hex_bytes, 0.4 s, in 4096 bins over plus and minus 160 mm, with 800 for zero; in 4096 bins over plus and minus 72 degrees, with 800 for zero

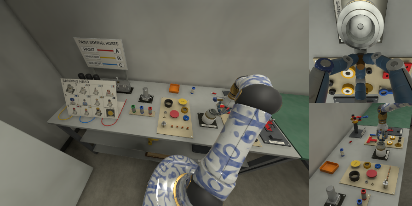R 476 581 452, 1 100 0, 62 -1 78, 10, tips 0 -13 146, 12 7 146, -11 6 146. Base. Head 9 47. Camera 1563, 0 73 68, 100 0 0

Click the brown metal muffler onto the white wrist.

8017FF865800800800FFF800800800800800800800800800800800800800800
